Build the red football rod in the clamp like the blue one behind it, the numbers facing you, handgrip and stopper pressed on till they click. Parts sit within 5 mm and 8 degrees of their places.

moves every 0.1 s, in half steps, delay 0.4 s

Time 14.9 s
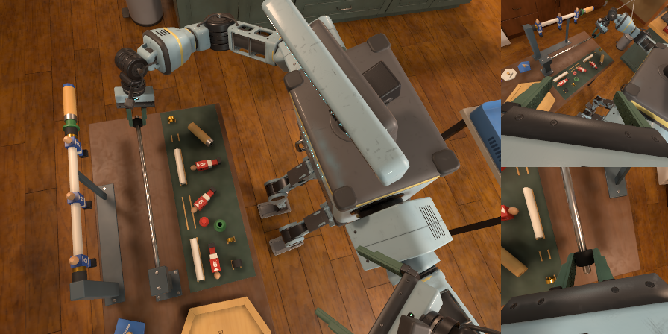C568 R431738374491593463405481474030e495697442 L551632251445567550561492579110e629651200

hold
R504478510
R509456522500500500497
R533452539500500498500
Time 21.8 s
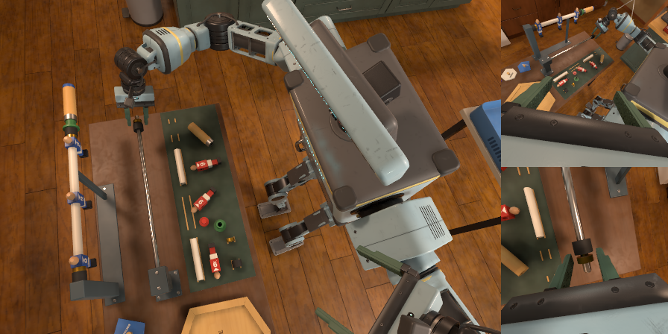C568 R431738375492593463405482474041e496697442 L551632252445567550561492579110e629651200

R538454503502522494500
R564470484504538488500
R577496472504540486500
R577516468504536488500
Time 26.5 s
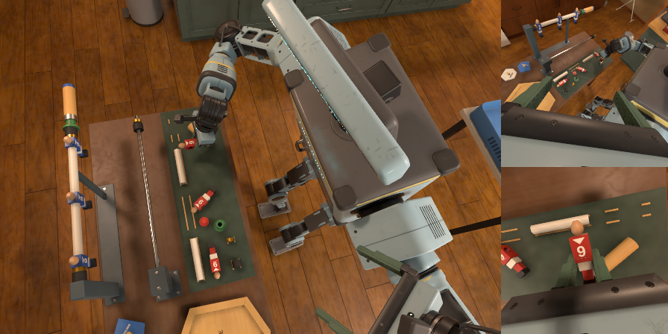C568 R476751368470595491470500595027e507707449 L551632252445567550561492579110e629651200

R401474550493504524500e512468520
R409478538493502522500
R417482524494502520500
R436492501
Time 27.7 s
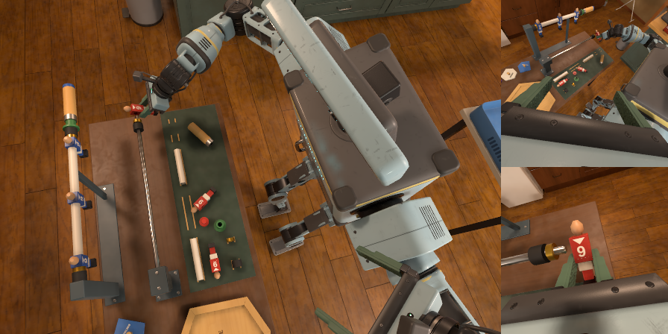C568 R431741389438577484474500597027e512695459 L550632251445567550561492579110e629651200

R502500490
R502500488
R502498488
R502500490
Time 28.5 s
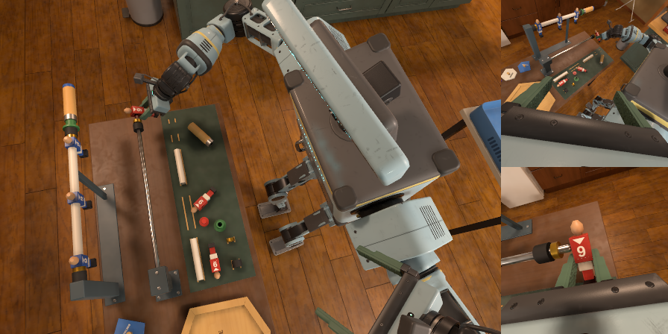C568 R431741386438577484474500597027e511696458 L551632252445567550561492579110e629651200

hold
hold
hold
hold
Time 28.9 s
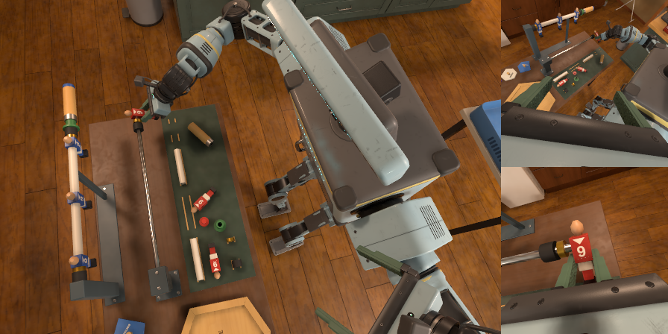C568 R432741384438577484474500597027e510697457 L551632252445567550561492579110e629651200

R506500480
R511500458
R511500450
R511500456500500500514
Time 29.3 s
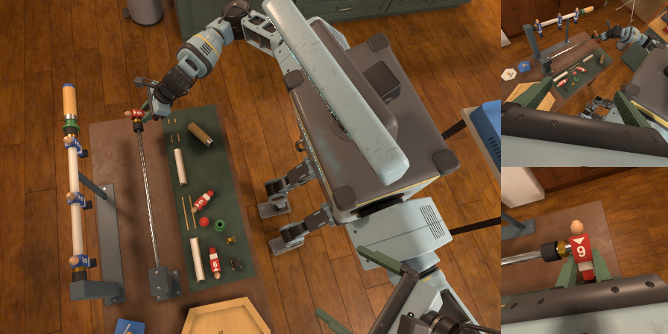C568 R432741384438577484474500597027e510698457 L551632252445567550561492579110e629651200

R507500474
hold
hold
hold
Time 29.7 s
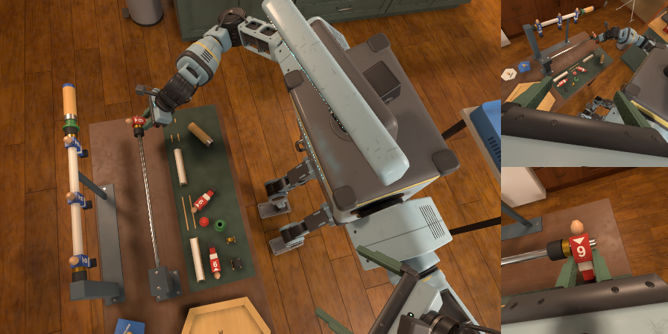C568 R434741377438577484475500597027e507701453 L551632252445567550561492579110e629651200

hold
hold
R516480504
R532462507502498500495
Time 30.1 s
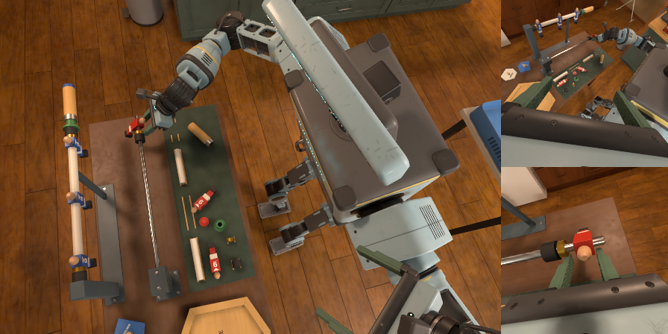C568 R435741374438577484474500597041e506703450 L551632252445567550561492579110e629651200

R540466499508488496500
R542484489514476492500
R537504477520464488500e488486496
R531520469524454487500e480494484
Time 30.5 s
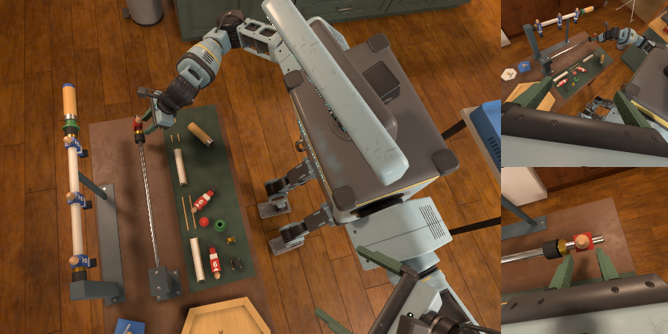C568 R437738374438577484474500597041e506702451 L550632252445567550561492579110e629651200

R529528463524448485500e479502477
R529530465524448487500e479504475
R529528465522446489500
R529530465518444486500
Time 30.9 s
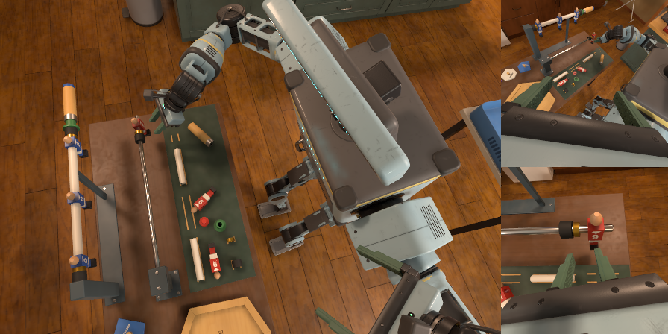C568 R445736371446582481454491588036e506698453 L551632252445567550561492579110e629651200

R529528463516444486500
R531528465514444488500
R531528465510444490500
R531528465508442488500
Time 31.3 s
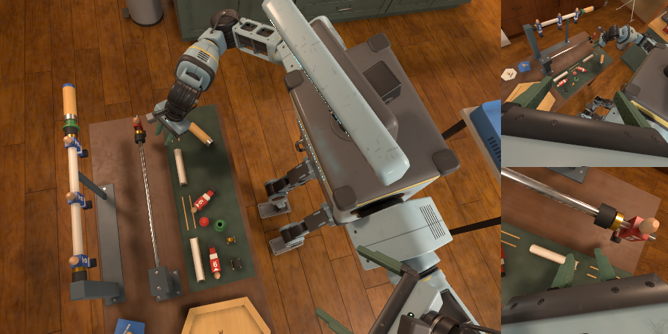C568 R452742363463590478422483560036e501699448 L551632252445567550561492579110e629651200

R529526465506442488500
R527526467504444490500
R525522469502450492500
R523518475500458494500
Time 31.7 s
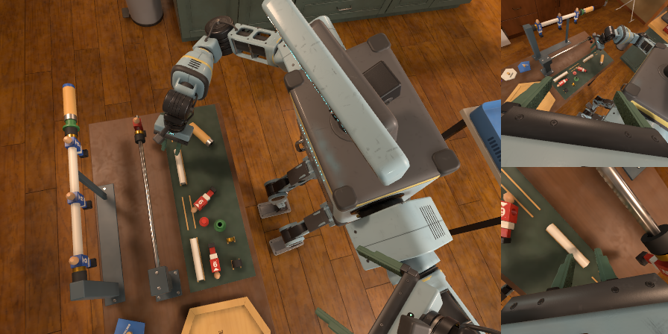C568 R458748356479595475405486526036e497701442 L551632252445567550561492579110e629651200

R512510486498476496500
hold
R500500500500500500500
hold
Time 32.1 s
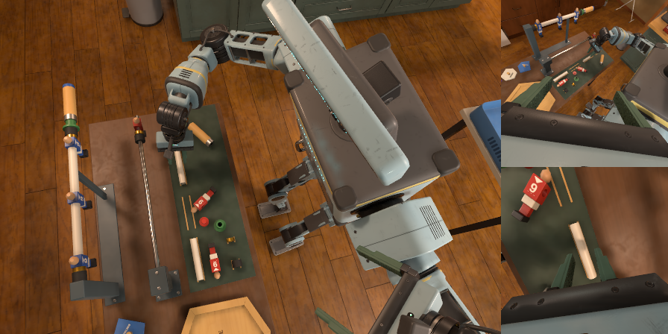C568 R464754348499597474402494481036e494703435 L551632252445567550561492579110e629651200

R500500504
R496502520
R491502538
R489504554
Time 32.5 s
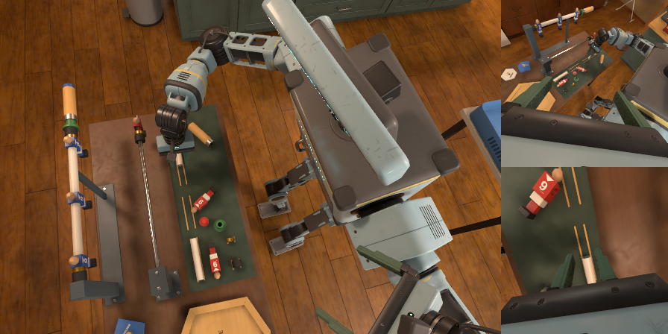C568 R465755347502596474404495474036e493704434 L551632252445567550561492579110e629651200

R487504562
R489504552
R491504538
R496502520
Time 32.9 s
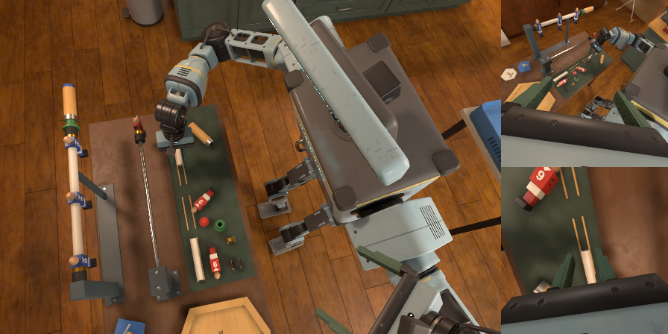C568 R464755353502596474404495474036e495703437 L551632251445567550561492579110e629651200

hold
hold
R500516498500502500500
R500534496
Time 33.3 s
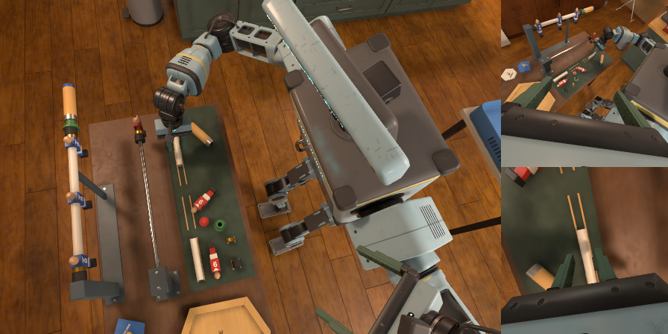C568 R462756363502596474403495474036e499700444 L551632252445567550561492579110e629651200

R500538494
R500534492
R500530492
R500526492
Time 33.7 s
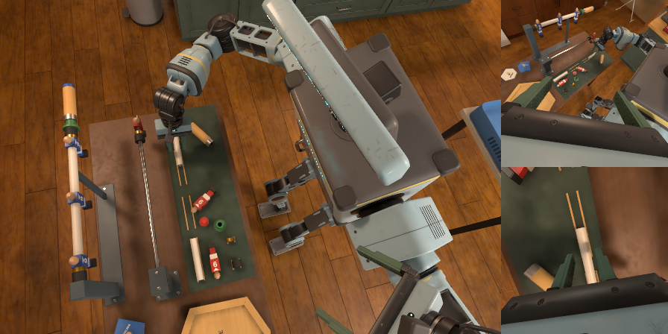C568 R462758363502596474403495475036e499700445 L551632252445567550561492579110e629651200

R500516496
hold
hold
R500500500500500500464
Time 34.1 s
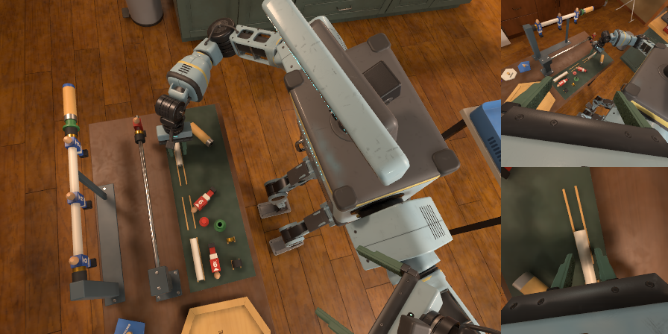C568 R462765361502596473403495475036e500704443 L551632252445567550561492579110e629651200

hold
hold
hold
hold
hold
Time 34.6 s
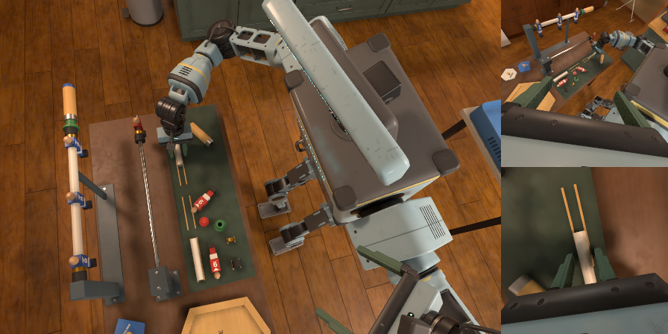C568 R462767361502596473403495475034e500705442 L551632252445567550561492579110e629651200

R500472500e494482504
R496444504
R479436526500500502500
R461444549500500504500
R446450565498500506500
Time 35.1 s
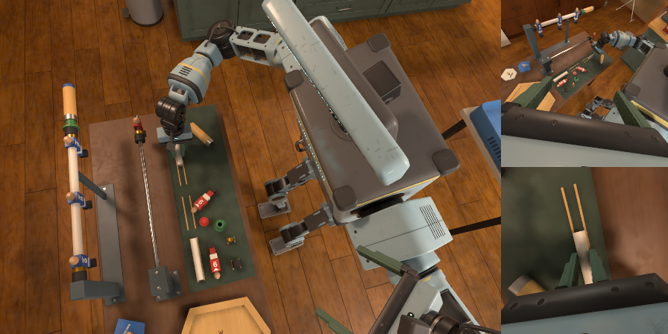C568 R462767361502596474403495475019e500705442 L551632252445567550561492579110e629651200

R440456573498500508500
R438460577498500508500
R438460577498500508500
R438460577500500508500
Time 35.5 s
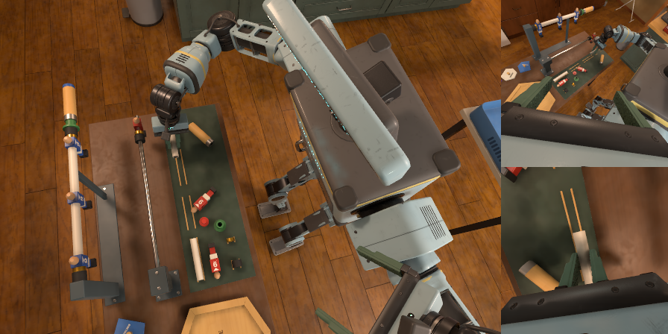C568 R459756364501596473403494475019e499698446 L551632251445567550561492579110e629651200

R438462573500498508500
R441466563498498508500
R443470547498500508500
R450482517
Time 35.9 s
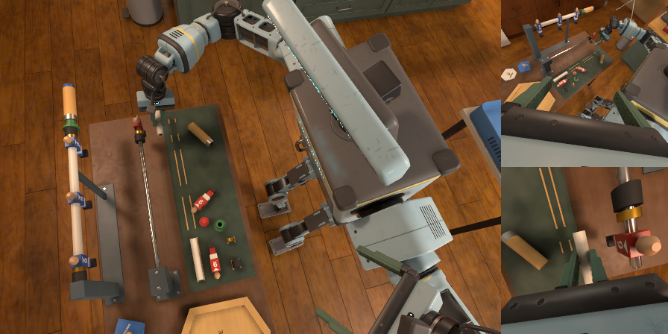C568 R446747381496596472404488475019e502692452 L551632252445567550561492579110e629651200

R460494489
R478498485
R494500494
hold
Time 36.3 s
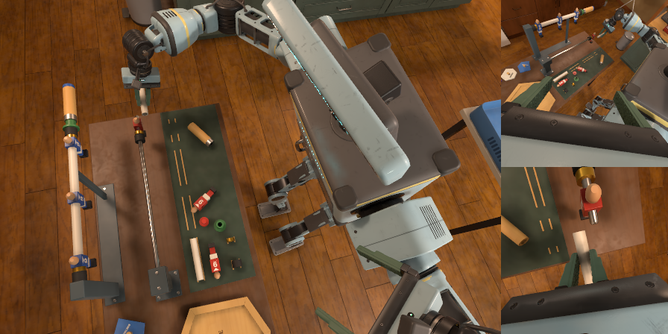C568 R431738396490595470405482474019e502689453 L551632252445567550561492579110e629651200

hold
R502500496
R502500490
R502500488
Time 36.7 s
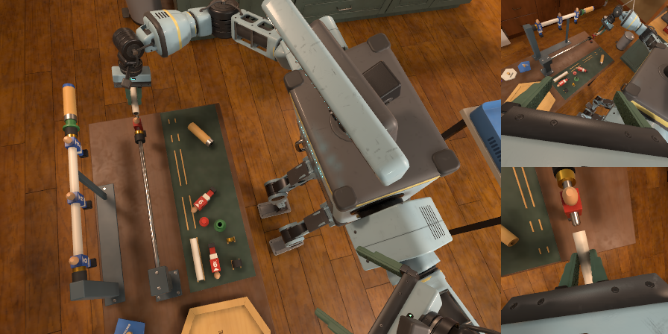C568 R425737394489595471405482474019e499689449 L550632251445567550561492579110e629651200

R502500488
R502500490
R502500490
R504500488
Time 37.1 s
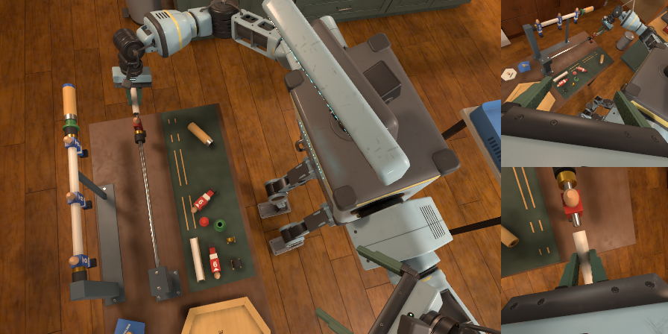C568 R426737394489595471405481475019e498690449 L551632252445567550561492579110e629651200

R504500488
hold
hold
hold
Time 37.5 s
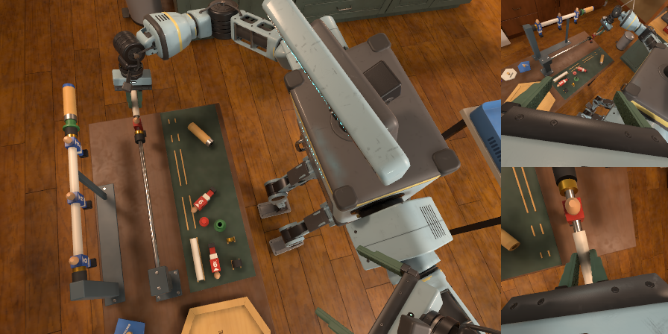C568 R426737391489595471405481475019e498690448 L551632252445567550561492579110e629651200

R504500480
R509500460
R513500446
R515500440
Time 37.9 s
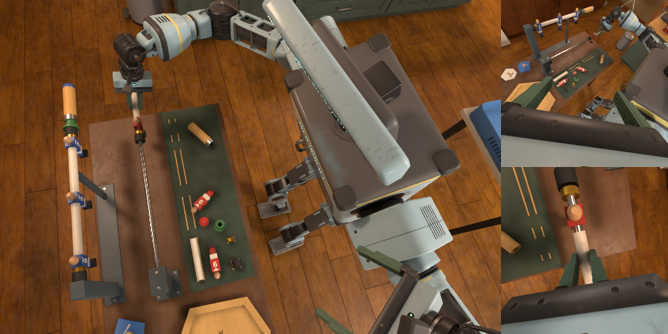C568 R427737390489595471405481475019e498690448 L551632252445567550561492579110e629651200

R515500438
R515500440
R515500440
R515500440
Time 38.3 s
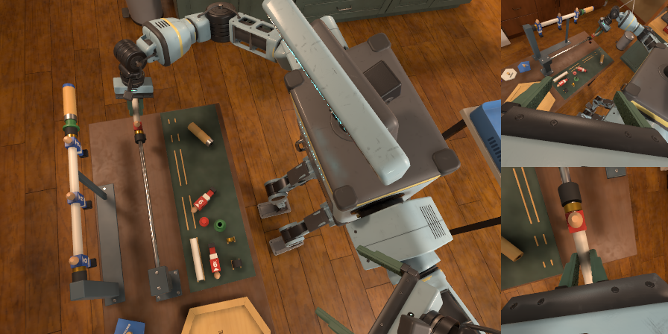C568 R429737383489595471405481475019e496691445 L551632252445567550561492579110e629651200

R515500440e483500472
R515500442
R513500450
R511500460500500500514
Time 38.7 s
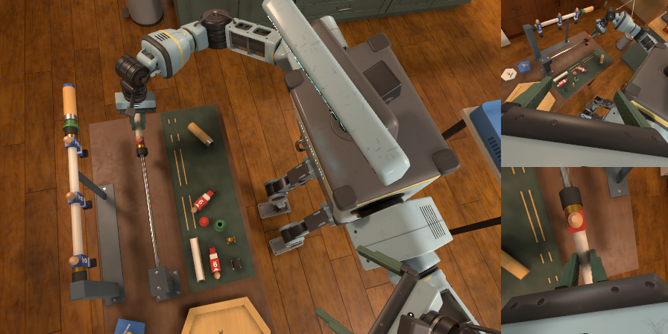C568 R432737371489595471405481475019e493693440 L551632252445567550561492579110e629651200

R505500478
hold
hold
hold
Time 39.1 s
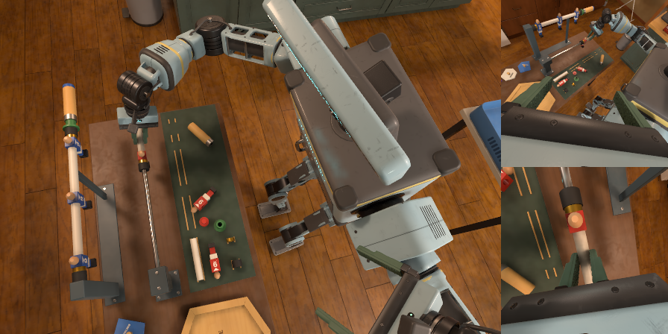C568 R435737357489595471405481475019e489694434 L551632252445567550561492579110e629651200

R500500500
hold
hold
R504476506
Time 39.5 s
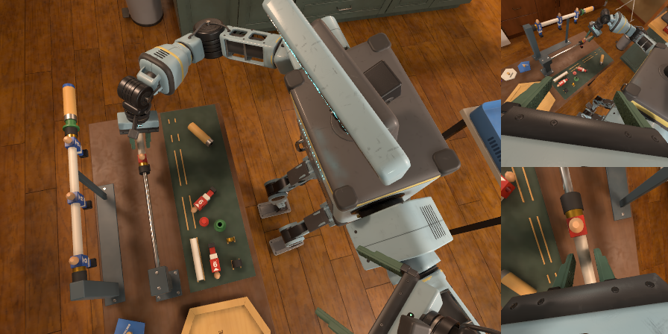C568 R436737354489595471405481475033e488694432 L551632252445567550561492579110e629651200

R512454510500502500508
R532462497498512498500
R555486475498524494500
R567504460498532494500
R573514452496534494500
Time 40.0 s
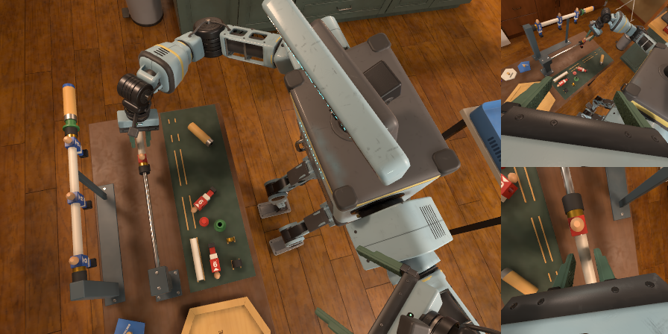C568 R436734355489595471405481475033e488693432 L550632252445567550561492579110e629651200

R579524448496534492500
R579530448496534492500
R571534454496532494500
R561532459494530494500
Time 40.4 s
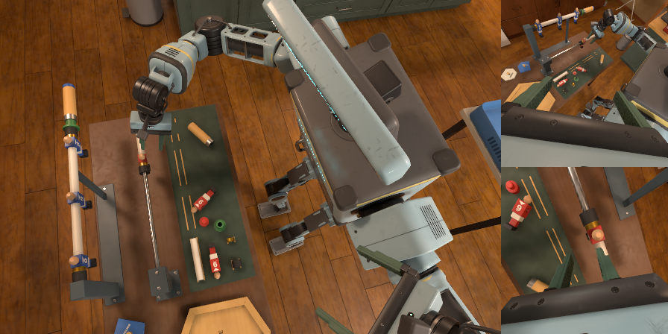C568 R449731349486595472402484493041e489693434 L551632252445567550561492579110e629651200

R557534463494532494500
R555536465496534494500
R557540463494536494500
R557542461494534494500
